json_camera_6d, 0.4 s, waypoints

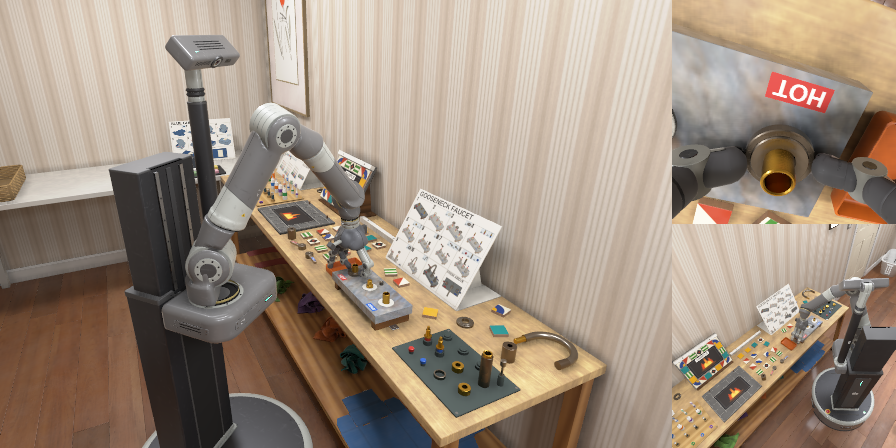R 63 159 1564, 9 89 45, -63 -30 71, 44, tips 0 -38 161, 30 96 176, 0 30 161, -30 95 176. Base. Camera 822, -1 -92 -39
{"arm": {"position": [0.063, 0.159, 1.564], "rotation": [-0.769, 0.352, -0.534, -0.633, -0.300, 0.714], "gripper": 0.044, "thumb": [0.000, -0.038, 0.161], "index": [0.030, 0.096, 0.176], "middle": [0.000, 0.030, 0.161], "ring": [-0.030, 0.095, 0.176]}, "base": [0.000, 0.000, 0.000]}

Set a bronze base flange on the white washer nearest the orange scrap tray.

{"arm": {"position": [0.063, 0.159, 1.564], "rotation": [-0.769, 0.352, -0.534, -0.633, -0.300, 0.713], "gripper": 0.055, "thumb": [0.000, -0.043, 0.166], "index": [0.030, 0.103, 0.173], "middle": [0.000, 0.037, 0.164], "ring": [-0.030, 0.102, 0.173]}, "base": [0.000, 0.000, 0.000]}
